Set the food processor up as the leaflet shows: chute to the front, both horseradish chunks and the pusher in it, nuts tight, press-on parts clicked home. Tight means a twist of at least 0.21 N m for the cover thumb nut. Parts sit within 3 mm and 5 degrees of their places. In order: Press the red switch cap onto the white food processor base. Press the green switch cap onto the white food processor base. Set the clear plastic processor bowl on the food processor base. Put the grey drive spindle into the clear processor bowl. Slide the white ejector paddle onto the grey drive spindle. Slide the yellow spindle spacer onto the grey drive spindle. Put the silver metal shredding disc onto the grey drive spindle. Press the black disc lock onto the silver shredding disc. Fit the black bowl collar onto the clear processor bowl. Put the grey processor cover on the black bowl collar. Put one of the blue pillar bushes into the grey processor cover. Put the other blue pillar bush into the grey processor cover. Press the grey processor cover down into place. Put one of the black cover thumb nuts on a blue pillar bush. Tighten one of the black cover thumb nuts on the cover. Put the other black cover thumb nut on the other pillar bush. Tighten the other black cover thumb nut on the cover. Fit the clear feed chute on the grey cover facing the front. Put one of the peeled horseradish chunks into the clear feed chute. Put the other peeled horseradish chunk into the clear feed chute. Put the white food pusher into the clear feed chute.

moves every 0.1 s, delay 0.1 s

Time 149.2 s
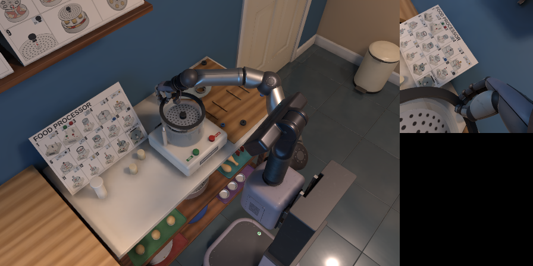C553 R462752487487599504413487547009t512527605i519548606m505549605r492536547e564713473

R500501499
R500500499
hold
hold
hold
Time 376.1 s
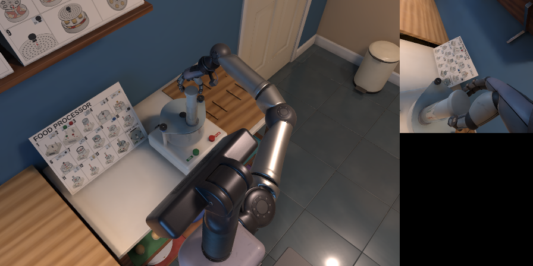C553 R491716468499600500403499523060t512502605i520575605m505575606r492536548e559685407

R521469495r500499505
R539471491r500499504
R556480488r500499504
R564487487m501500500
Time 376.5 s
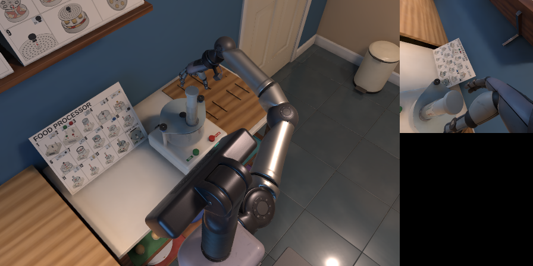C553 R501707466499600500403499523075t512495605i520583605m505583605r492534554e564685405

R565494486
R561498487
R550500488
R538501491
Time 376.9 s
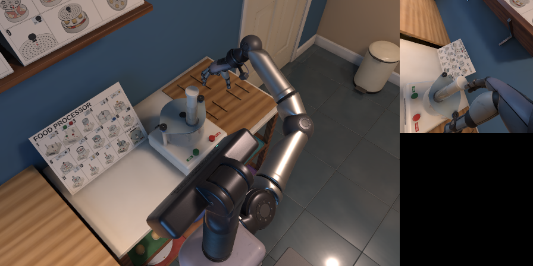C553 R519705463498600500403499523075t512495605i520583605m506583605r492534555e574692400

R523500494
hold
R504499498
hold
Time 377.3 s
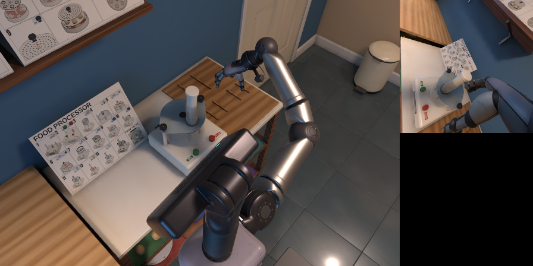C553 R527705462499600500403499523075t512495605i520583605m506583605r492534555e577694398

hold
hold
hold
hold
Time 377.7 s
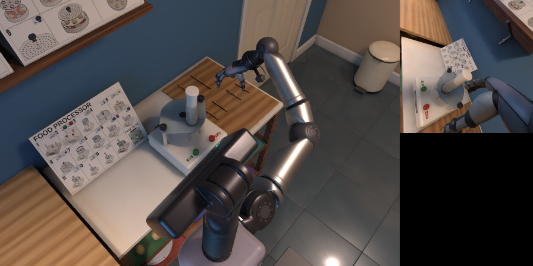C553 R527706462499600500403499523075t512495605i520583605m506583605r492534555e577694398

hold
hold
hold
hold
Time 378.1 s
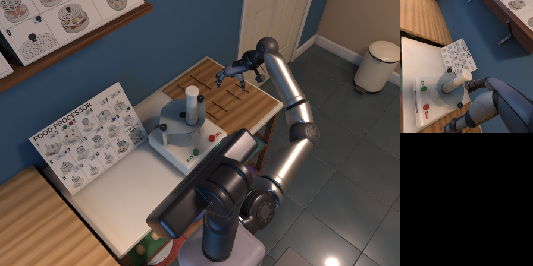C553 R527706462499600500403499523075t512495605i520583605m506583605r492534555e577694398

done
